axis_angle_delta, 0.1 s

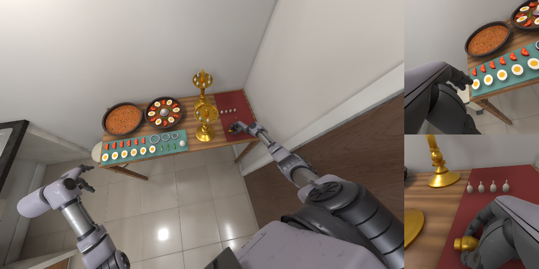R 459 -475 845, 29 58 -76, 84 -53 -9, 11, tips 12 27 124, 22 62 125, 5 44 68, -11 41 60, -27 38 55. L 583 361 1063, -7 -3 -100, -99 11 7, 96, tips 15 12 123, 26 -105 124, 5 -106 125, -16 -106 122, -40 -102 103. Base. Camera 210 -35 1744, 35 -24 -90, -57 -82 0

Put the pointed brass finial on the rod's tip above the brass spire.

right position: 0.0 0.1 0.0; gripper: 0.0; thumb: 0.7 3.0 -1.1; index: -0.2 -2.9 -1.4; middle: 0.0 0.0 -0.2; ring: 0.0 0.1 -0.2; little: 0.0 0.0 -0.1
left position: 0.0 0.0 0.0; thumb: 0.0 0.0 0.0
base: 0.0 0.0 0.0
